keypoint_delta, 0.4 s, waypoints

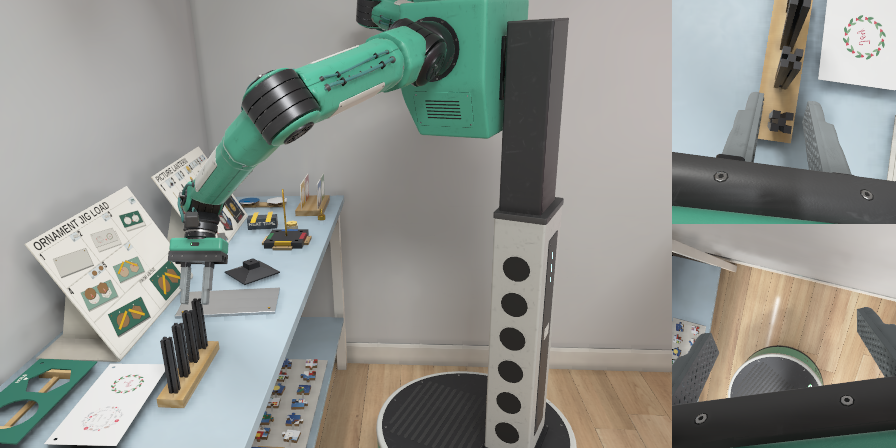R 455 171 1973, -15 93 33, 96 6 27, 110. L -310 503 1023, -7 84 -54, -99 0 12, 32. Base. Camera 637, -2 33 94, 100 5 0

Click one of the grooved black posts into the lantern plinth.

R501500500499500500499500500 L501513501499499499499499499 B500500500
